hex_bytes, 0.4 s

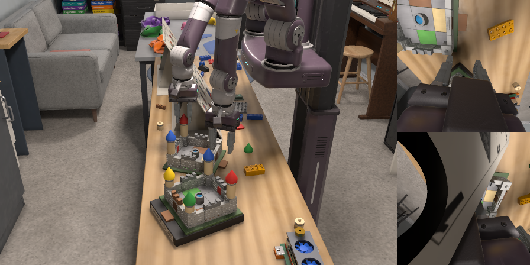R -54 644 1266, 0 100 0, 100 0 -6, 30. L 70 655 1092, 0 100 0, 92 0 -40, 48. Base. Camera 770, 0 48 88, 100 0 0

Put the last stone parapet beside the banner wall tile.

7E97EF80A800800800FF88008008008008008007E1800800800
